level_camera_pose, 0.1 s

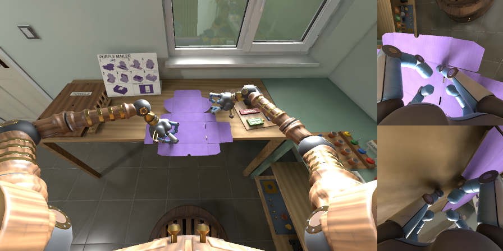R 175 725 733, -60 73 31, -64 -68 36, 15, tips 0 0 179, 34 0 132, 0 34 132, -34 0 132. L -102 726 441, 43 90 -11, -61 20 -77, 14, tips 0 -1 178, 34 0 132, 0 -34 132, -34 0 132. Base. Head 0 52. Camera 1562, 0 79 61, 100 0 0
R544681433440573531436432536015t500500500i500500500m500500500r500500500 L475681360543590489439520423014t500500500i500500500m500500500r500500500 B500500500 E500500

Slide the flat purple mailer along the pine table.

R538681434438572531437431536016m500500501 L475681361543590489439520423016t500502501i500500501 E499500
